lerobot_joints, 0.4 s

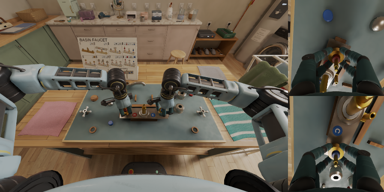R joints 78 40 -83 117 -99 93 -123, 398 -103 74, 0 0 -100, 95 32 0, 15, tips 19 -16 130, 19 16 130, -19 15 130, -19 -16 130. L joints 101 37 -108 116 -87 76 98, 399 100 73, 0 0 -100, 93 36 0, 15, tips 19 16 130, 19 -15 130, -19 -15 130, -19 16 130. Torso joints 700. Base. Head 0 51. Camera 130 -1 534, 63 0 -78, 0 -100 0
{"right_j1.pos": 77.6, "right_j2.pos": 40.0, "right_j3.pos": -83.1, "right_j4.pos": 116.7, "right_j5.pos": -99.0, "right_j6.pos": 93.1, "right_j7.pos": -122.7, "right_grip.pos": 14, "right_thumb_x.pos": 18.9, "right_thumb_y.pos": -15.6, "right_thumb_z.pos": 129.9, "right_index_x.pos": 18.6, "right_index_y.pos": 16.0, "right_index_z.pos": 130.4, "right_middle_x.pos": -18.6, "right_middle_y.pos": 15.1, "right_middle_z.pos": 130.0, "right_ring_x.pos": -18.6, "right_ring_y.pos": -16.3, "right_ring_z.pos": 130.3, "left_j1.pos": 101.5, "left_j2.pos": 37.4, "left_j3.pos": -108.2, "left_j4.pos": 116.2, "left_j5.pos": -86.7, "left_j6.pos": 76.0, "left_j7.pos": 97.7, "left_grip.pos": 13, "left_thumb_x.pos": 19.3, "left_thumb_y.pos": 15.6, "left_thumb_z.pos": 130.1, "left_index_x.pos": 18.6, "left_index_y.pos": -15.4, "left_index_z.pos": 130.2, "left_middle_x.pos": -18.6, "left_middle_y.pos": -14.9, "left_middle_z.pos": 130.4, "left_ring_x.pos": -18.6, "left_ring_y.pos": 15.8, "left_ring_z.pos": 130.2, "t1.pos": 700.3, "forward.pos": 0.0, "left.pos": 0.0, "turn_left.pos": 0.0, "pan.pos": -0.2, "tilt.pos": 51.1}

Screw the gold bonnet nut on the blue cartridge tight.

{"right_j1.pos": 75.8, "right_j2.pos": 39.9, "right_j3.pos": -81.3, "right_j4.pos": 116.8, "right_j5.pos": -100.0, "right_j6.pos": 94.3, "right_j7.pos": -64.0, "right_grip.pos": 1, "right_thumb_x.pos": 18.1, "right_thumb_y.pos": -4.8, "right_thumb_z.pos": 125.9, "right_index_x.pos": 18.6, "right_index_y.pos": -2.3, "right_index_z.pos": 123.2, "right_middle_x.pos": -18.6, "right_middle_y.pos": -1.7, "right_middle_z.pos": 123.0, "right_ring_x.pos": -18.6, "right_ring_y.pos": 1.4, "right_ring_z.pos": 122.9, "left_j1.pos": 100.0, "left_j2.pos": 37.6, "left_j3.pos": -106.7, "left_j4.pos": 116.0, "left_j5.pos": -87.5, "left_j6.pos": 77.3, "left_j7.pos": 38.0, "left_grip.pos": 0, "left_thumb_x.pos": 18.5, "left_thumb_y.pos": 3.9, "left_thumb_z.pos": 126.2, "left_index_x.pos": 18.6, "left_index_y.pos": 1.5, "left_index_z.pos": 122.8, "left_middle_x.pos": -18.6, "left_middle_y.pos": 2.6, "left_middle_z.pos": 122.4, "left_ring_x.pos": -18.6, "left_ring_y.pos": -1.3, "left_ring_z.pos": 123.0, "t1.pos": 700.5, "forward.pos": 0.0, "left.pos": 0.1, "turn_left.pos": 0.0, "pan.pos": -0.3, "tilt.pos": 51.1}
